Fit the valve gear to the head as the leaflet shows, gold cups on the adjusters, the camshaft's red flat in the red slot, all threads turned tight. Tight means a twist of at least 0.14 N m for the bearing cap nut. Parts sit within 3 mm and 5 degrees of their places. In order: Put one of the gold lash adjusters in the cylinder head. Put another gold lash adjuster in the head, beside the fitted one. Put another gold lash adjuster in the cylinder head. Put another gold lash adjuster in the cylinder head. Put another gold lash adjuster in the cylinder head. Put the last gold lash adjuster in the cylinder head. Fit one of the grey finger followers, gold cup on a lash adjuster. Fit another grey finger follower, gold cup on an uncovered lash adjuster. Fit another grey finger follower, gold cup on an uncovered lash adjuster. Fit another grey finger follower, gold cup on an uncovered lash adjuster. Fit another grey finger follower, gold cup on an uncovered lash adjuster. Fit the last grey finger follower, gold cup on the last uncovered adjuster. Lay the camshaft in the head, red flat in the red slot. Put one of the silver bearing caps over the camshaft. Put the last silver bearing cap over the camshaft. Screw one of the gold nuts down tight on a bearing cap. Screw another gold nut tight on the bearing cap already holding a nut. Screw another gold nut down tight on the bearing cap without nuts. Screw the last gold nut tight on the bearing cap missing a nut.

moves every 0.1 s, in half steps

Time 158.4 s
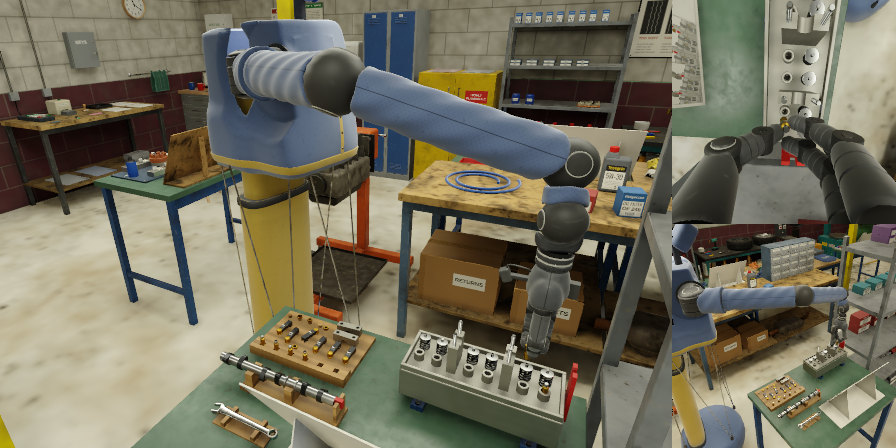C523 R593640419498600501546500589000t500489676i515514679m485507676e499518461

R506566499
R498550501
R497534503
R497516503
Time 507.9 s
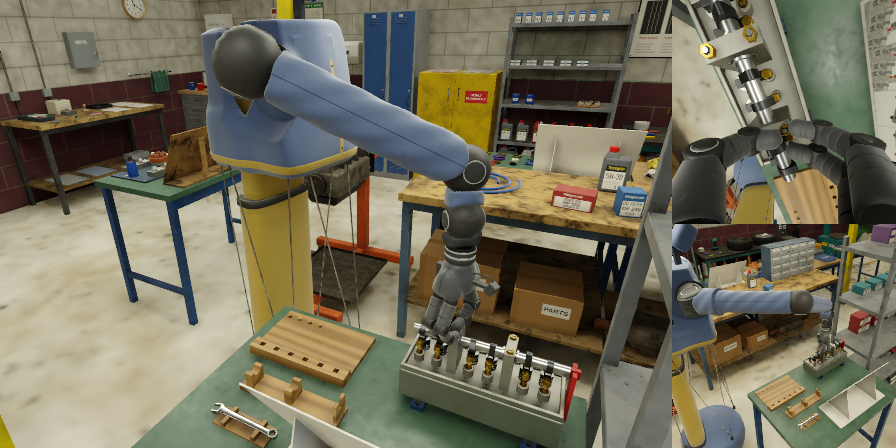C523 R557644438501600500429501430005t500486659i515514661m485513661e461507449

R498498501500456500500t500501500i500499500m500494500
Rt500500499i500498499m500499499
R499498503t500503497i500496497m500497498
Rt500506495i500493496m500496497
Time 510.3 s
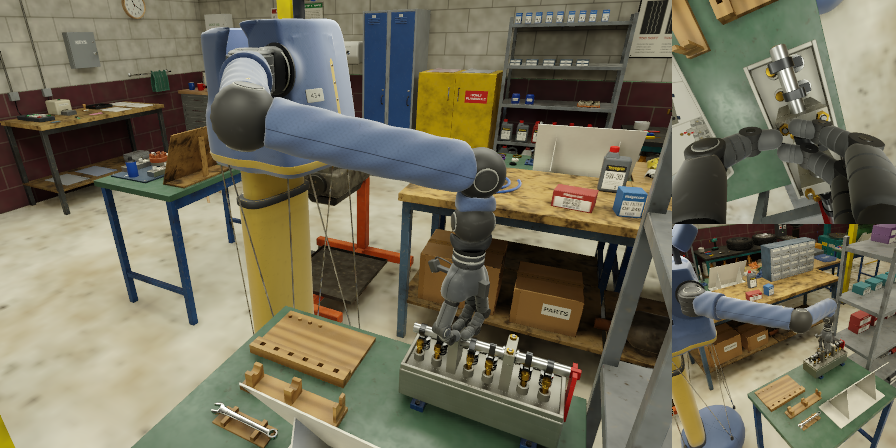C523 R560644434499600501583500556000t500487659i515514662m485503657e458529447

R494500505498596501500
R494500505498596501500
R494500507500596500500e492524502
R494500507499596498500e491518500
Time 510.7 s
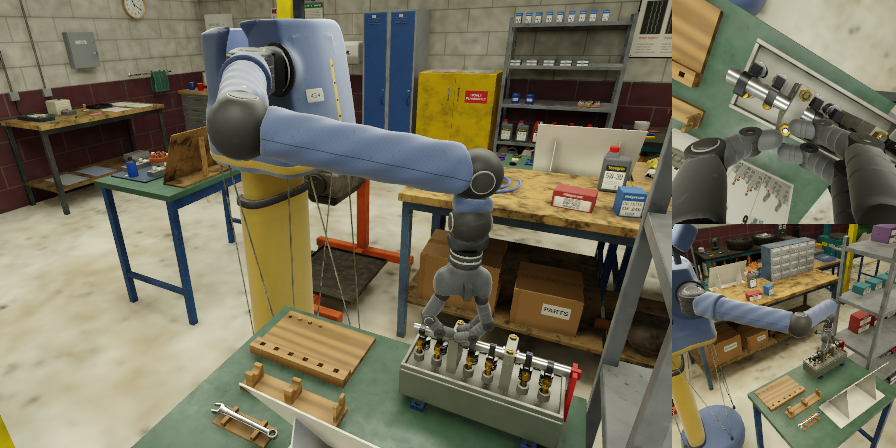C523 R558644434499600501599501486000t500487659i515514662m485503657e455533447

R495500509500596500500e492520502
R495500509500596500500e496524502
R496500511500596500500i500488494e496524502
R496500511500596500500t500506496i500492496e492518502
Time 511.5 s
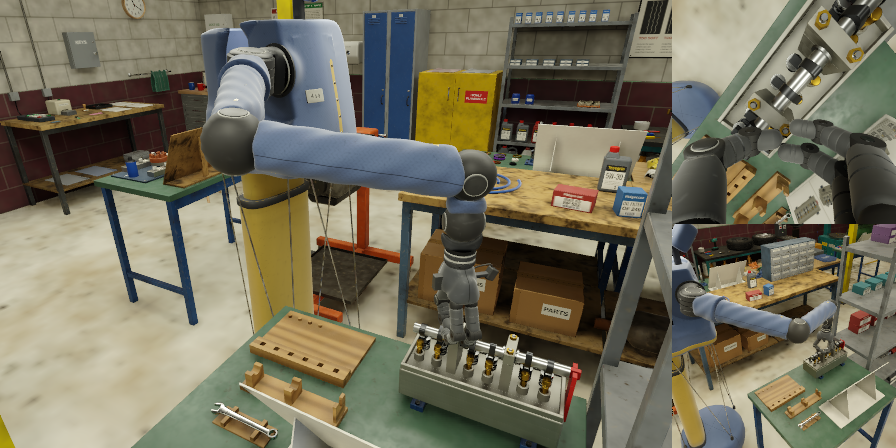C523 R557645436500600501515501401002t500486659i515516662m485504657e452540447

R500498504500506500500t500495500i500505500m500506501
R500496504i500505500m500510502
Rt500498499i500504499m500509502
R499496503500490500500m500507502
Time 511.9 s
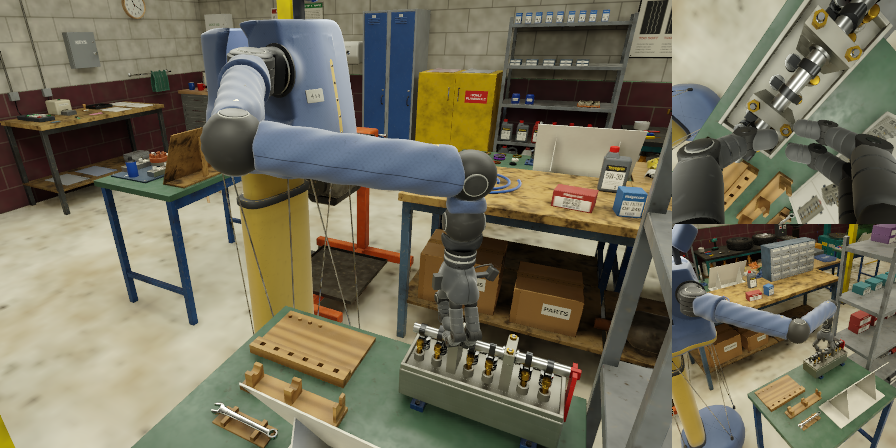C523 R557645436500600501515501401013t500482659i515521661m485514659e452540448

R500496500500454500500i500497499
R502494499500420500500m500502501e511484499
R504494498498406501500
R504494498498404501500
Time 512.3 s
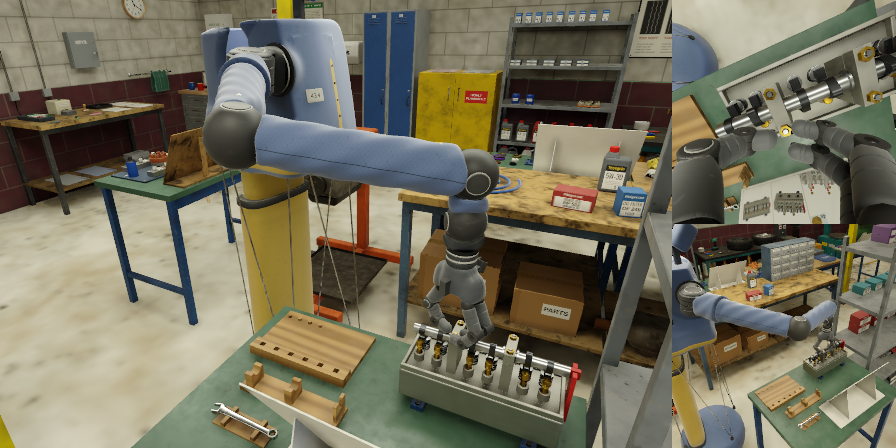C523 R557644435500600501567501426013t500481658i515518660m485516660e453537447

R504496498500404500500
R505496497500404500500i500499500e513486500
R506496499500404500500
R505496502500404500500
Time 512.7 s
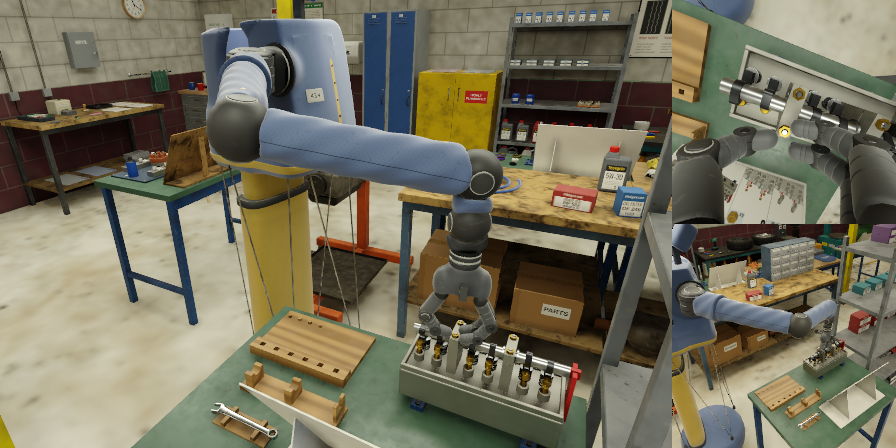C523 R559644435499600501599501489013t500481658i515517660m485516660e455534447

R506496504500404500500e512482501
R504496505500404500500
R505496506500402500500
R505496506498402501500
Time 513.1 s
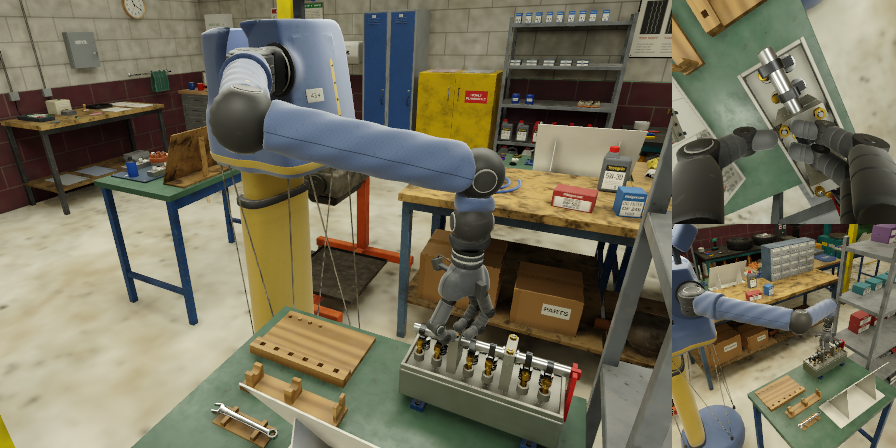C523 R560644435499600500581500558013t500481658i515517660m485516660e457530447

R505496506498404501500e516482501
R506496508500404500500e516478501
R504496509500402500500e512482501
R500496509500400500500e507482501
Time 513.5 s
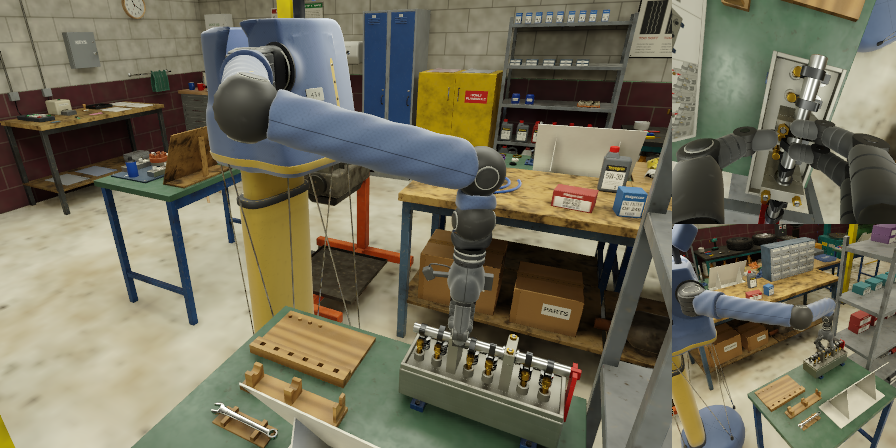C523 R561645436499600500521500598013t500481658i515517660m485516660e459525447

R498496510500398500500
R500496509500398500500
R498498510500400500500
R497496508500400500500e504480500
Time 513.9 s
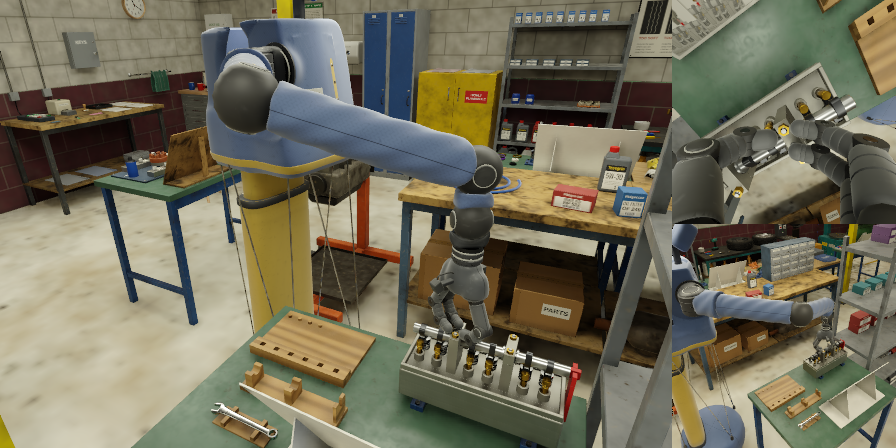C523 R560644438500600500447500585013t500481658i515517660m485516660e460521448

R495496509500400500500
R494494507500398500500
R494496507500400500500e503478501
R494496505500402500500e505476502
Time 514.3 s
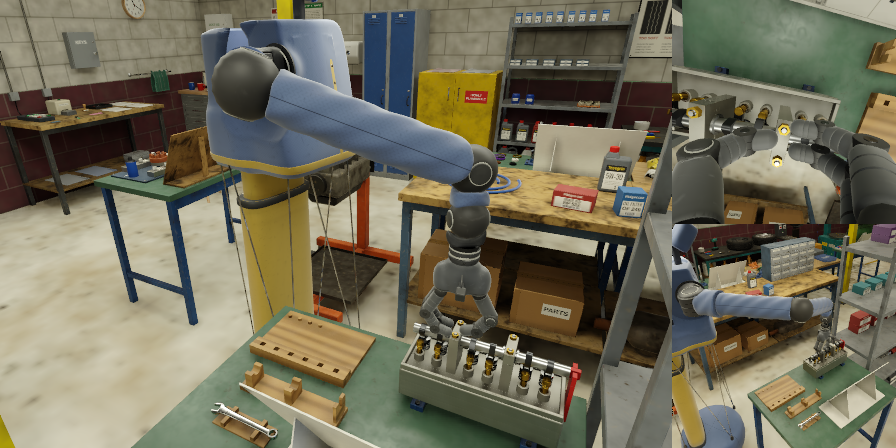C523 R559644438500600500403500525013t500481658i515517660m485516660e460515448

R493496503500404500500e505480502
R495496503500404500500e505482502
R495498503500404500500t500503500i500496500m500497500
R494498501500404500500t500505500i500495500m500495500e511478504
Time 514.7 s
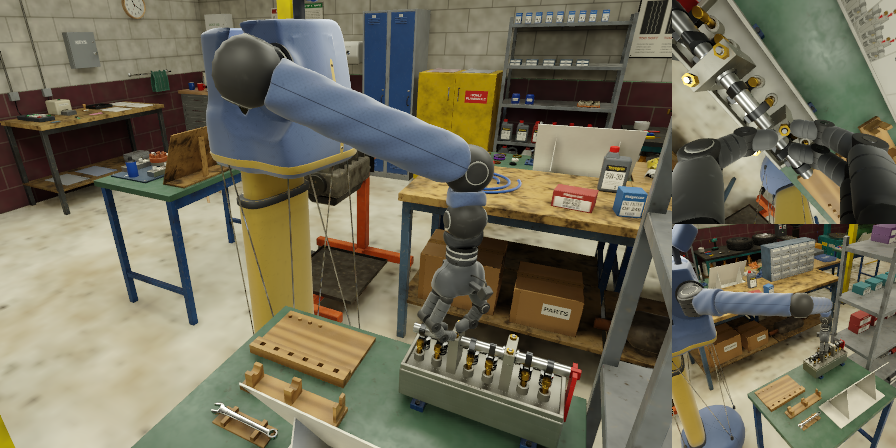C523 R558645438500600500411500455010t500483658i515515660m485515660e460510448

R494498501500404500500i500495500
R496496500500428500500t500504500i500499500m500495500
R498496501499468498500t500504500i500500499m500495500
Rt500499500m500495500
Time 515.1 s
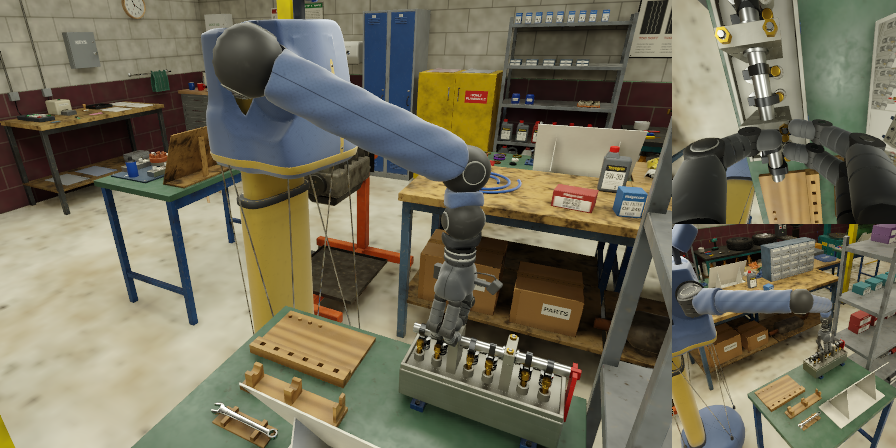C523 R557645438501600500437501422003t500486659i515514661m485509660e461506449

R499498503500500500500t500501499i500497499m500500499
R499498503t500504497i500494498m500499499
Rt500507495i500492496m500497497
R500496504500528500500t500512492i500489494m500493495
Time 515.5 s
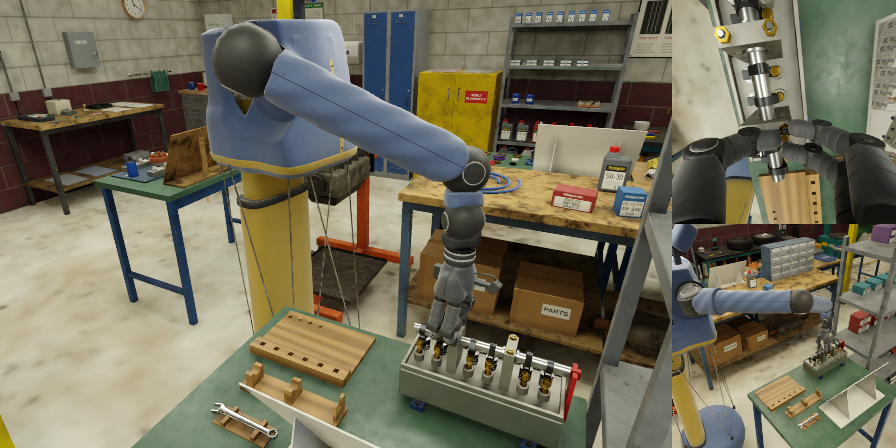C523 R557645438501600501435501424002t500486659i515514661m485507658e461506449

R503496505500568500500t500514491i500486493m500492495
R505498506500592500500t500515490i500485492m500493496e501528497
R505498506500598500500t500515490i500484492e504526498
R506498504500600500500t500516490m500497499
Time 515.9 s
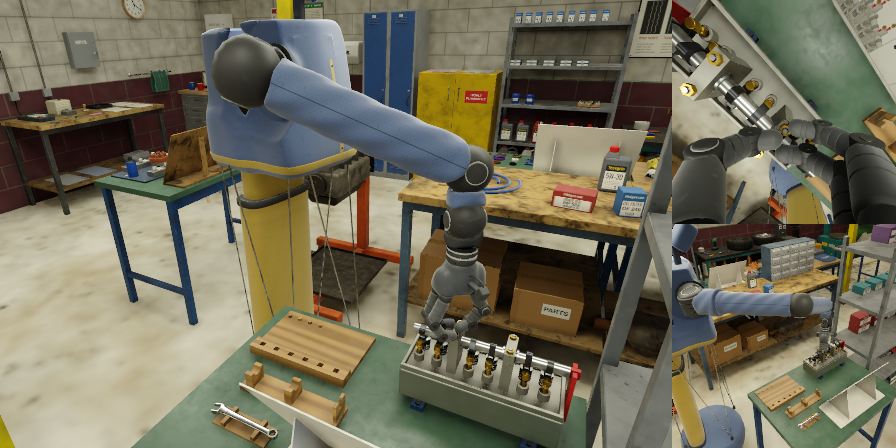C523 R559645438501600500402501481000t500487659i515514661m485501654e460510448

R506498504500600500500
R505498502500600500500i500483491m500497499
R503498501500600500500
R503498501500600500500e504528500
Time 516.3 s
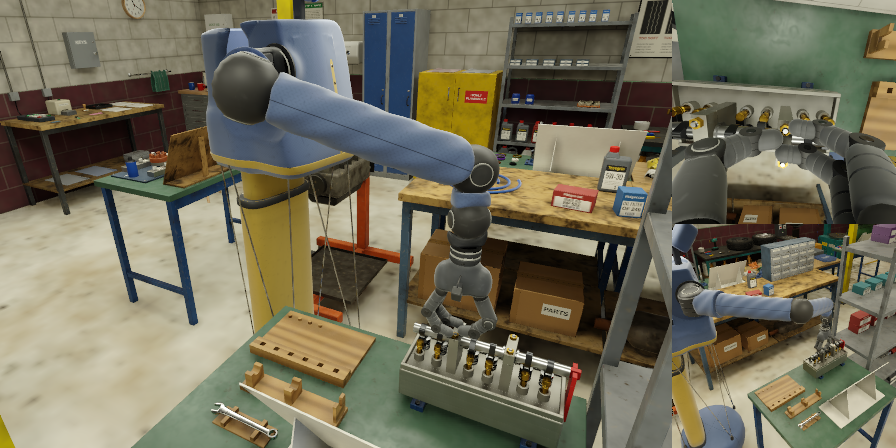C523 R560644438500600500416500554000t500487659i515515661m485501655e460517448

R503498501500600500500
R502498499500600500500
R500498500500600500500e504526498
R500498500500600500500
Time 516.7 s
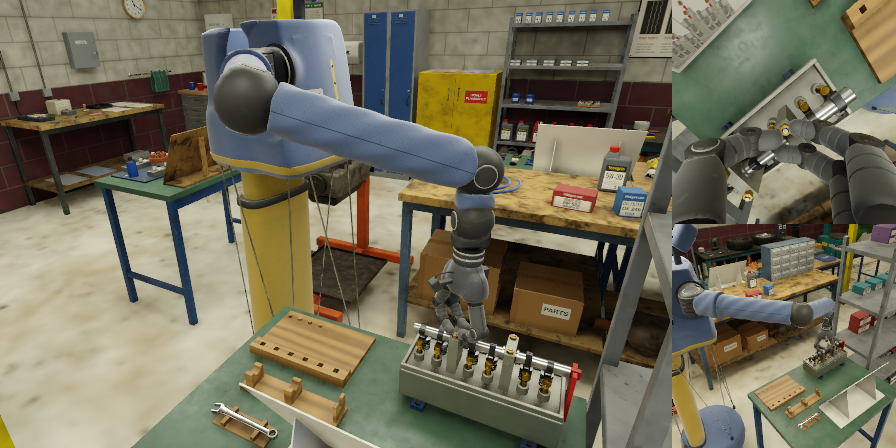C523 R561644436499600500475500597000t500487659i515514661m485501655e460522448

R498498501500598500500
R498498501500598500500
R496498500500600500500e500526500
R496498502500600500500
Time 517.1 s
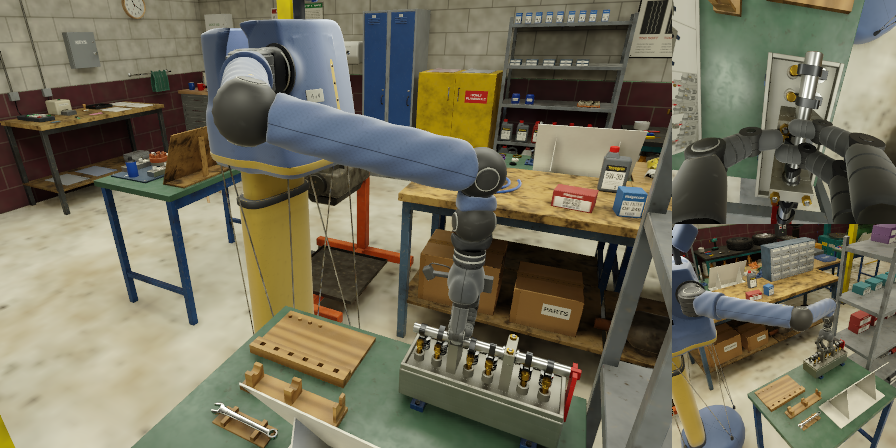C523 R560644435499600500548500588000t500487659i515514661m485500655e459527447

R495498503498600501500
R495498503500600500500e498522501
R494498505500600500500
R494498505499600498500t500516489i500481490m500496498
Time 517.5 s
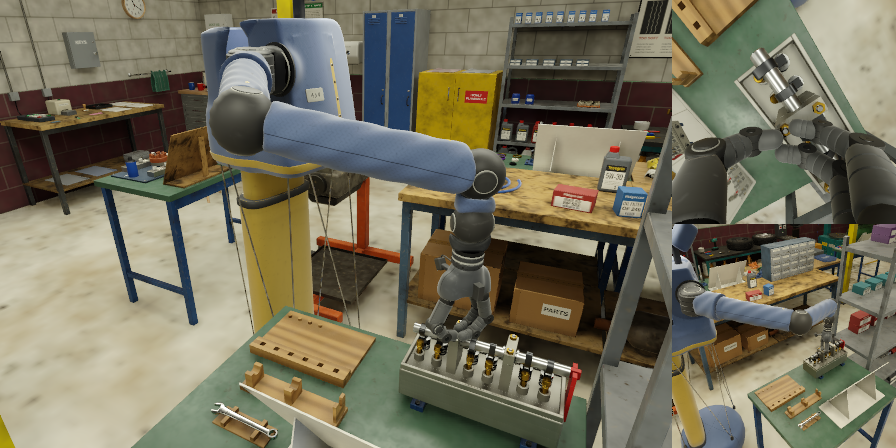C523 R559644434499600501595501531000t500487659i515515661m485501655e457531447

R494498507500598500500
R494498507500596500500e500518500
R495498509500588500500e502502499
R497498508498576501500e506474499
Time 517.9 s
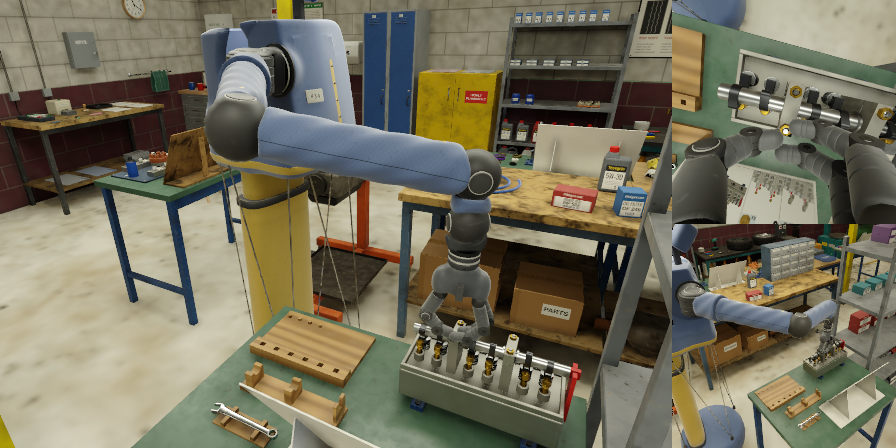C523 R558644435499600501593501463000t500488659i515515662m485500655e454533447

R497498508500568500500e513452499
R499498507500566500500e511450499
R498498505500566500500e511468499
R498498505500566500500
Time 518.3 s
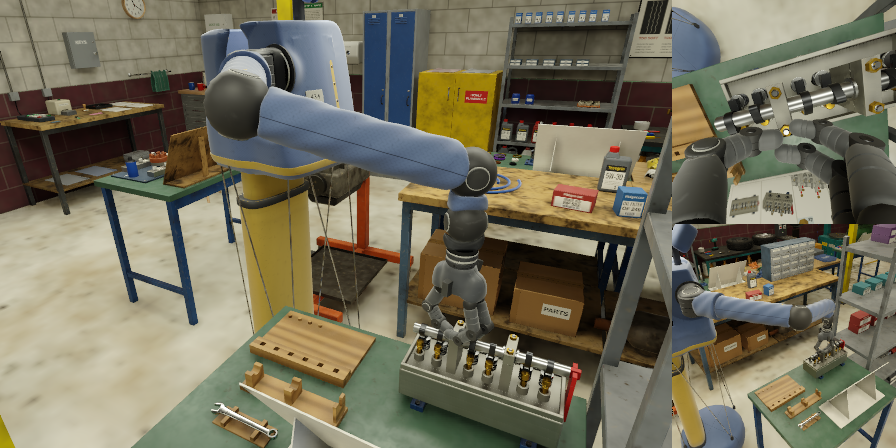C523 R557644436500600501564501423000t500487660i515515662m485500655e456524447

R497500503500552500500e500504500
R496500502500526500500
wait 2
Rt500512492i500485492m500497498
Rt500504498i500495498m500499500
Rt500499500i500501500m500501500
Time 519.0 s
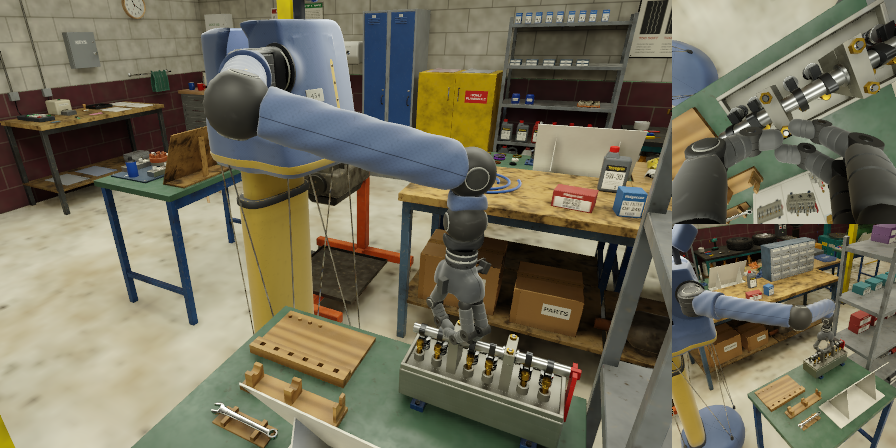C523 R557644436500600501549501413000t500487660i515514662m485500656e455524447

Rt500498500i500502500m500502500
Rt500496500i500504500m500504500
Rt500495500i500505500m500505500
Rt500495499i500507499m500513502
